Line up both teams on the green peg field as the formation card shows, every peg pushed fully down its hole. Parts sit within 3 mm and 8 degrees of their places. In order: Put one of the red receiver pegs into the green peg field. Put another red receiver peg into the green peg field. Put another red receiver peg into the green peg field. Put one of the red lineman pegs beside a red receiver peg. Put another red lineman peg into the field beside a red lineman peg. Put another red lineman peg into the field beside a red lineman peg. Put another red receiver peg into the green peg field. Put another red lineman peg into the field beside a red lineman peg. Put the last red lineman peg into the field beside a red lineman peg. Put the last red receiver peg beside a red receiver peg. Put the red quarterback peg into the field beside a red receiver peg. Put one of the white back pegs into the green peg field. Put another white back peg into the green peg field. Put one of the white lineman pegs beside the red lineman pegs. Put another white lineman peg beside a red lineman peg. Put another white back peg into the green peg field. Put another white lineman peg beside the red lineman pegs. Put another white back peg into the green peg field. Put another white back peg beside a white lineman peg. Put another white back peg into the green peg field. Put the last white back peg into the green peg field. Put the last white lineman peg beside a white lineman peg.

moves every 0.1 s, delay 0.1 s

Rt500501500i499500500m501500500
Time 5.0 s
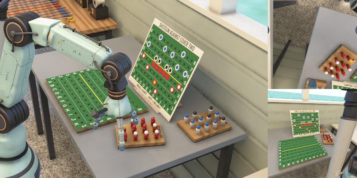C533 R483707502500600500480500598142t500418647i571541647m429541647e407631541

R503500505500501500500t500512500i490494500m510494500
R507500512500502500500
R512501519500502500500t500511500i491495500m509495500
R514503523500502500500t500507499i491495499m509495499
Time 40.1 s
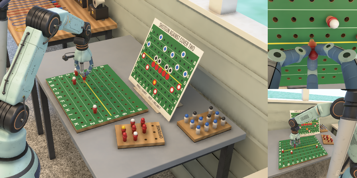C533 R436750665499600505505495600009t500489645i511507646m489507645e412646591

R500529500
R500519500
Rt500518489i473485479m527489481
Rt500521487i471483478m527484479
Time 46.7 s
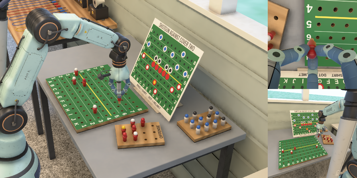C533 R477738612500600501501499600009t500486646i510507645m490506645e416637563

R465500543
R465500543502499500500i480484485m520484485
R466500542502499501500
R465500542501499501500
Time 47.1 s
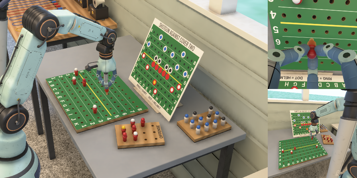C533 R461738631499600503499497600009t500486647i510506645m490506645e414637569

R466501542501499501500
R465502542501498501500m519484485
R466502541t500521488i481484485
R471503535501499500500
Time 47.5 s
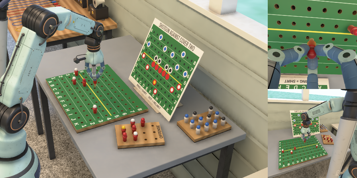C533 R448738647499600503497497600009t500486647i510506645m490506645e412639578

R478503527502499500500
R487501515
hold
R500500500
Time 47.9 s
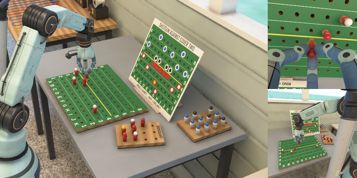C533 R440739657499600504496496600009t500486647i511506645m490506645e410641582

hold
R500503500i481485486m518485486
R500516500497500500500
R501529501495500499500
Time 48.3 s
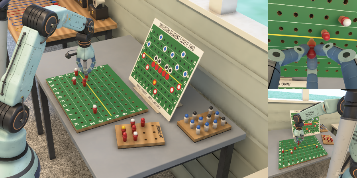C533 R440740657499600504496496600009t500486647i511505645m490505645e411642583

R501531502496500499500
R500528501
R500528499
R500528499
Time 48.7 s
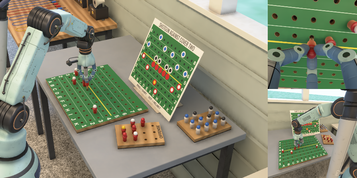C533 R440753657500600499496501600009t500486647i511505645m490505645e414646589

R500519500
Rt500520488i478488485m522488484
Rt500522487i476487483m525488483
Rt500522487i475486482m527491482
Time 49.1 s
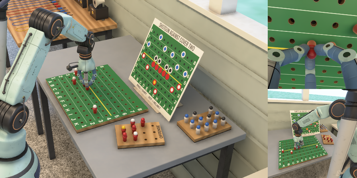C533 R440757657500600500496500600009t500487646i510507645m487501645e414647590

Rt500517490i481487487m522492486
R500505499t500506497i494494496m508497496
R500501499t500498500i502499500m499500500
R500500500t500496500i504500500m498502500
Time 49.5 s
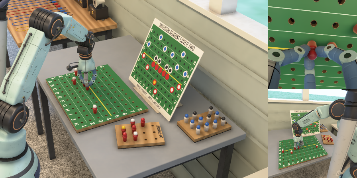C533 R440757657500600499496501600011t500486646i510509645m487501645e414647590

Rt500494500i505501500m496503500
Rt500492501i509503501m494508501
Rt500493501m495508501
Rt500496501i505502502
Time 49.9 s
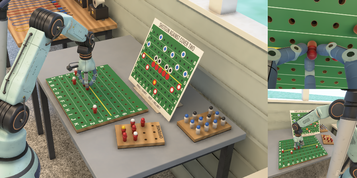C533 R440757657500600499496501600026t500478646i518511646m481507646e414647590

R500497500t500499500
R501484499
R504472495m500501500
R516472482
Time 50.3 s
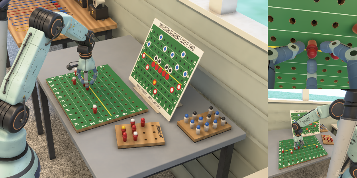C533 R441751656500600499496501600029t500477646i520512647m480510646e413645587

R528482470
R536491462
R537497460
R536499461
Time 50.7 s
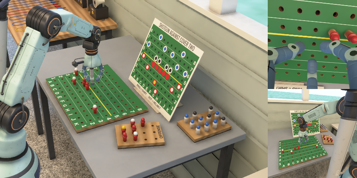C533 R453746643499600500496500600029t500477646i519512647m480511646e415641577

R536500461
R536500461500500499500
R536500461
R536500461
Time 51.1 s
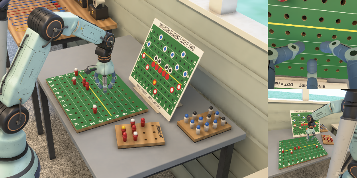C533 R469746626500600500496500600029t500477646i519512647m480511646e419640570

R537500460
R536500460
R535500461
R537501461
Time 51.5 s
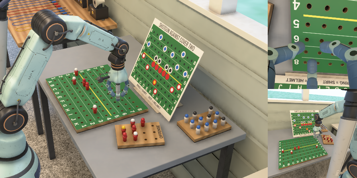C533 R484745609499600500496500600029t500477646i519512647m480511646e423641565

R536502461
R536503461
R535505462
R531506467
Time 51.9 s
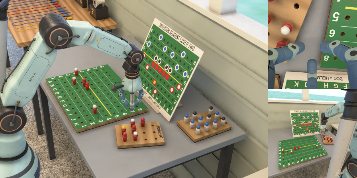C533 R502747590499600500496500600029t500477646i519512647m480511646e431644561

R524507474500500499500
R513504485
hold
R500500500
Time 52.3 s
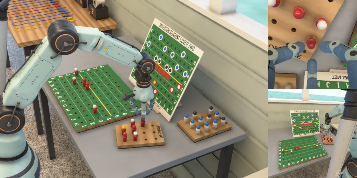C533 R508748583500600500496500600029t500477646i519512647m480511646e434647559

hold
R500502500
R500510501
R501518501t500506500i495497500m505498500
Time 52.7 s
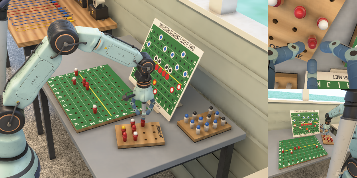C533 R508750583500600500496500600029t500477646i519512647m480511646e435647560

R501518501t500512500i490494500m510495500
R500514500t500507500i495496499m506497500
R500507500t500507497i489493495m510494496
R500503500t500515491i479488486m521488487
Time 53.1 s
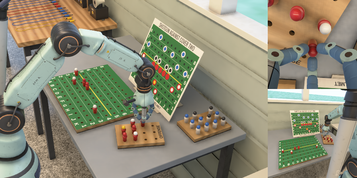C533 R508756583500600500496500600014t500486647i513508647m486508647e437649560

Rt500523485i470484477m529483477
Rt500525484i470484476m530483475
R500497500i470484476m531483475
R500484500
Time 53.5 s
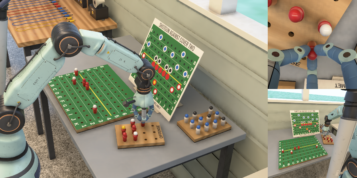C533 R508756583500600500496500600009t500488645i511506645m489506645e437649560

R499469501i470483476
R492461508
R484462517
R474473526
